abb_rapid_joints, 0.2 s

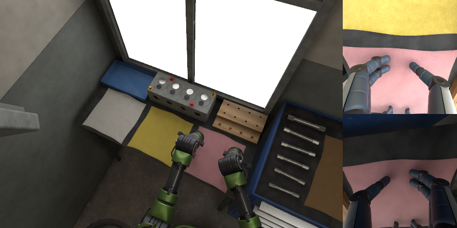R joints -30 6 93 -27 -70 -135, 518 -24 18, 0 0 -100, -98 21 0, 40, tips 0 -29 145, 12 28 147, -12 28 146. L joints -7 4 96 7 -60 169, 556 153 17, 0 0 -100, 96 -28 0, 40, tips 0 29 146, 12 -28 146, -12 -28 147. Torso joints 648. Base. Camera 155 71 1247, 40 18 -90, 26 -96 -7
T_ROB_R: MoveAbsJ [-30.1,6.5,93.2,-27.5,-69.9,-135.3], vmax, fine, tool0;
T_ROB_R: g_MoveTo 40.0;
T_ROB_R: Set_thumb [0.0,-29.3,145.1];
T_ROB_R: Set_index [11.5,27.9,146.8];
T_ROB_R: Set_middle [-11.5,27.6,146.5];
T_ROB_L: MoveAbsJ [-6.7,4.1,95.9,7.2,-60.3,169.1], vmax, fine, tool0;
T_ROB_L: g_MoveTo 40.1;
T_ROB_L: Set_thumb [0.0,29.1,145.6];
T_ROB_L: Set_index [11.5,-28.1,146.4];
T_ROB_L: Set_middle [-11.5,-28.0,146.6];
Set_torso [648.3];
Set_base [0.0,0.0,0.0];

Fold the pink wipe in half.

T_ROB_R: MoveAbsJ [-30.0,6.5,92.4,-27.6,-69.2,-135.0], vmax, fine, tool0;
T_ROB_R: g_MoveTo 40.1;
T_ROB_R: Set_thumb [0.0,-29.4,145.1];
T_ROB_R: Set_index [11.5,28.0,146.8];
T_ROB_R: Set_middle [-11.5,27.7,146.4];
T_ROB_L: MoveAbsJ [-6.7,4.2,95.0,7.3,-59.5,169.0], vmax, fine, tool0;
T_ROB_L: g_MoveTo 39.8;
T_ROB_L: Set_thumb [0.0,28.9,145.9];
T_ROB_L: Set_index [11.5,-27.8,146.9];
T_ROB_L: Set_middle [-11.5,-27.8,146.9];
Set_base [0.1,0.1,0.0];
